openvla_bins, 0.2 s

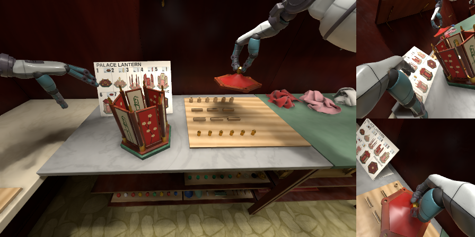R 285 -235 542, 0 78 63, -44 -56 70, 15, tips 22 39 153, 34 72 154, 9 77 154. L -408 -104 492, 24 57 79, -65 70 -31, 119, tips 22 14 152, 30 -130 154, 6 -130 154. Base. Head -1 39. Camera 432, 0 -78 -63

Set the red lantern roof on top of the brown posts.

96 128 110 128 128 128 0 128 128 128 128 128 128 128 128 128 128 128 128 128 128 128 255 128 128 128 128 128 128 128 128 128 128 128 128 128 128
